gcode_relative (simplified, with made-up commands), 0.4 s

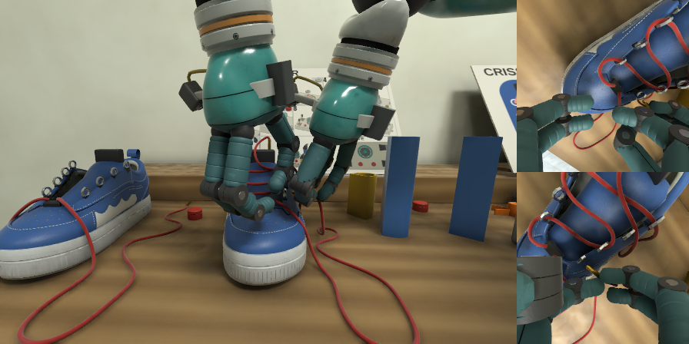R 471 -67 69, 29 21 -93, 80 -59 12, 0, tips 0 -7 129, 12 5 130, -12 11 129. L 423 -11 83, 26 -17 -95, 75 -58 31, 18, tips 0 18 130, 12 -17 131, -12 -17 131. Base. Head 0 10. Camera 187 0 156, 98 0 -17, 0 -100 0

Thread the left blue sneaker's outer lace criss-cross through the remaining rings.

T1 G91 G1 X2.6 Y3.5 Z-1.6 A1.0 B-0.5 C1.0 S0.2
T2 G91 G1 X7.5 Y-0.5 Z-0.9 A2.4 B-4.3 C0.5 S18.1
